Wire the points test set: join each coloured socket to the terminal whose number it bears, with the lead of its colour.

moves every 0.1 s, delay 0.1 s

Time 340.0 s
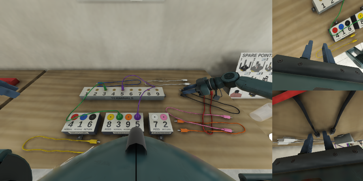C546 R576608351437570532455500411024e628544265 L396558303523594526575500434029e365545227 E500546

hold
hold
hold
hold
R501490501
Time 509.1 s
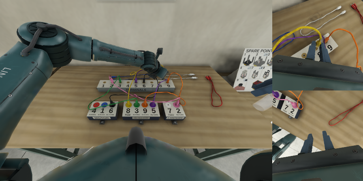C546 R602558304478594525574500567030e634548230 L539584362550570550570500429013e444522310 E500546

L500505501
L501513501
L501517501
L500515500
L500508500
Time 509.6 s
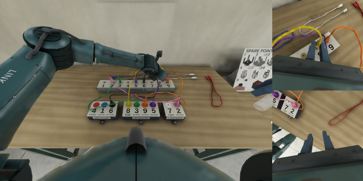C546 R603558304478594525574500567030e634548230 L539588362550570550570500429013e445524310 E500546

L500503500
hold
hold
L499501500
L499503500
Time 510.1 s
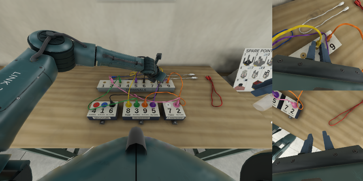C546 R602558304478594525574500567030e634548230 L539590362550570550570500429013e445526310 E500546

L500505500
L500507500
L500508500
L500509500e502502500
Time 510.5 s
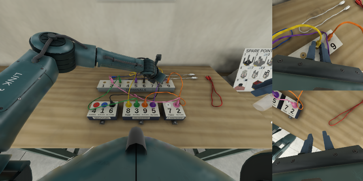C546 R602558304478594525574500567030e634548230 L539593362550570550571500429013e445528311 E500546

L500508499
hold
hold
L500508500
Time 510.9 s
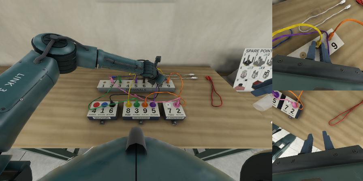C546 R603558304478594525574499567030e634548230 L539594362551570551571501429013e446528311 E500546

L500511500
L500513500
L500516500
hold
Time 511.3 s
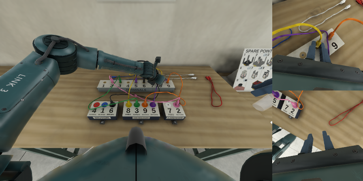C546 R603558304478594526574499567030e634548230 L539595363551569551570500429013e446529311 E500546

hold
hold
L500505499
L500500499
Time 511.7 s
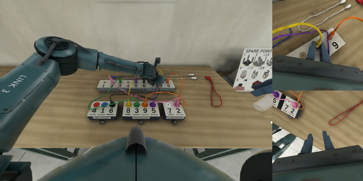C546 R603558304478594526574499567030e634548230 L539595362551569551571500429013e446529311 E500546

L500499499
hold
hold
hold
L500499499500500501515
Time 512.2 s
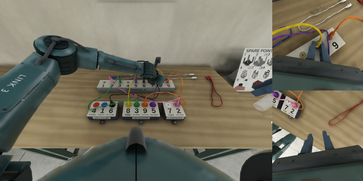C546 R602558304478594525574500567030e634548230 L539595362550570550571500429013e446529311 E500546

hold
hold
hold
L499499500
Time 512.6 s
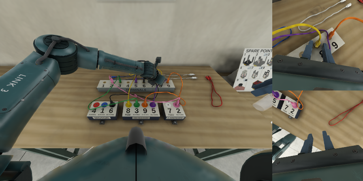C546 R602558304478594525574500567030e634548230 L539595362550570550571501429028e446528311 E500546

L495490497
L490480493
L485474492499500506500e491473495
L482472492498501513500e499465492
